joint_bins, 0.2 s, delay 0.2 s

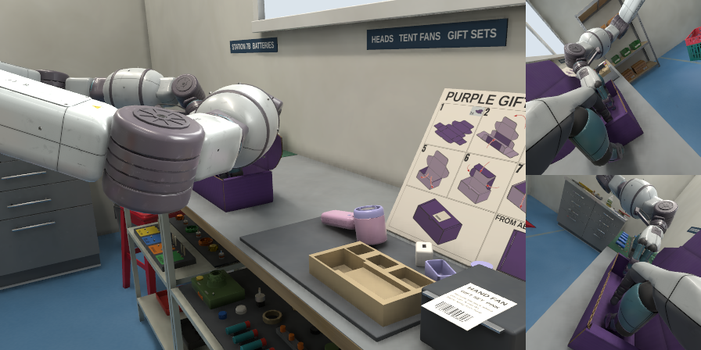R joints 95 39 -72 91 101 -60 -48, 736 -36 26, 1 10 -100, 2 99 10, 10, tips 22 37 153, 23 79 155, 8 55 93. L joints 98 47 -76 91 115 -58 -62, 740 110 51, 3 -20 -98, 2 98 -20, 23, tips 22 -28 153, 23 -88 155, 10 -54 90. Torso joints 392. Base. Camera 282 -1086 368, 44 86 -26, 88 -47 -6

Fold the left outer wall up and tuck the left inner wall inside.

128 128 128 129 128 128 128 27 128 129 128 128 128 128 128 128 128 130 129 129 130 128 126 131 55 128 128 128 128 128 128 128 128 128 128 128 128 128
